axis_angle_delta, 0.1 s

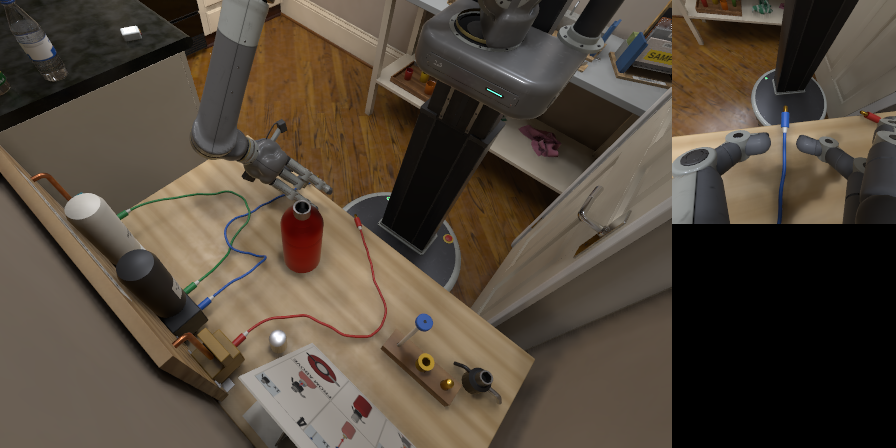R 364 -239 54, -61 26 -75, 24 96 14, 30, tips 0 -28 158, 30 122 160, 0 25 160, -30 124 158. Camera 816 195 792, -46 -29 -84, -63 77 8

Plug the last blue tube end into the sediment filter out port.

position: -1.9 1.3 -0.8; rotation: 0.11 0.41 -0.90 1.7; gripper: 2.3; thumb: 0.0 0.5 0.0; index: 0.0 0.3 -0.3; middle: 0.0 -0.5 0.0; ring: 0.0 0.2 -0.2
